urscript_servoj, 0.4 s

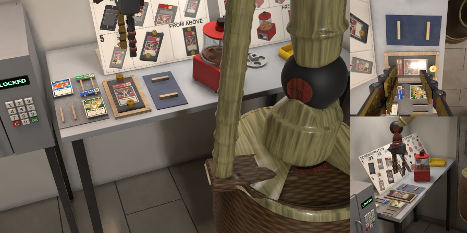R joints -40 11 29 89 1 50 116, 466 368 177, -1 1 -100, -97 -23 0, 45. Torso joints 244. Camera -567 368 775, 75 -10 -65, -13 -99 0
servoj([-0.6956, 0.1924, 0.5094, 1.5585, 0.0139, 0.8747, 2.0228])
rq_move(168)
set_torso([0.244])

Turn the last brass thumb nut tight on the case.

halt
